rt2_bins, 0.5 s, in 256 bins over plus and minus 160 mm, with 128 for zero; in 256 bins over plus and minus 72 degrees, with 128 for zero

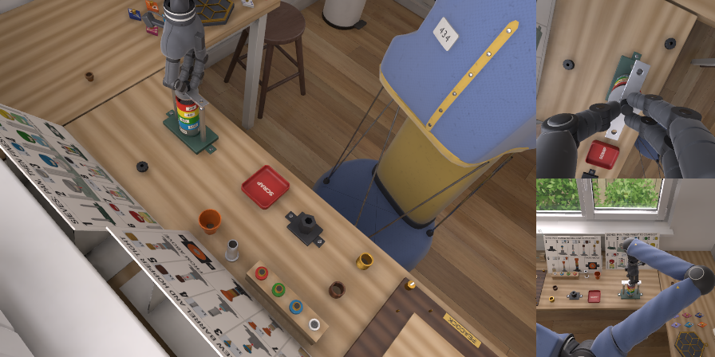R 680 -278 934, 0 -1 -100, -81 -59 1, 5, tips 0 -17 176, 15 11 178, -15 9 178. Base. Camera 894 359 1621, -33 -41 -85, -87 48 11

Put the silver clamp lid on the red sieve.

0 128 127 118 128 128 128 255 128 128 128 128 128 128 128 128 128 128 128 128
